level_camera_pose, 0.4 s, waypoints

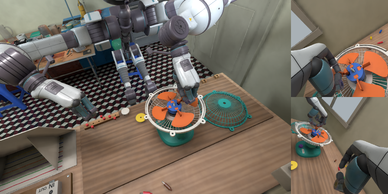R -260 394 296, 16 98 -7, 89 -17 -42, 4, tips 25 41 133, 27 76 135, 9 54 93. L 99 446 381, 4 100 -6, -37 7 93, 0, tips 24 -48 133, 27 -67 136, 9 -56 79. Base. Camera 1454, -10 73 67, 99 13 0
R435598324516598493589483458004t500500500i500500500m500500500 L525611345504600494463507593000t500500500i500500500m500500500 B500500500

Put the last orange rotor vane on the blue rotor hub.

R435599324516599493589483457004 L525613346t502492497i502508495
